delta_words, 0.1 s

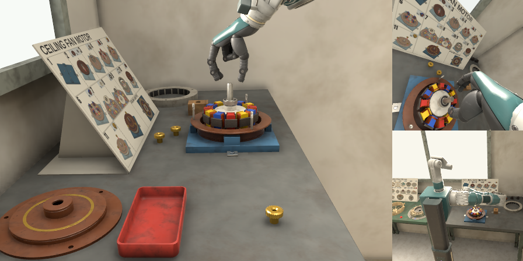R 73 176 863, 4 100 8, -84 -1 55, 45, tips 15 16 125, 24 76 126, 7 77 126, -10 41 61, -22 40 55. Base. Camera 332, -1 34 94, 100 4 0

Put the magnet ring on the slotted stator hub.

R up 19 tipaway 0 open 1t500499500i500501500m500501500r500498503l501499503 B500500500
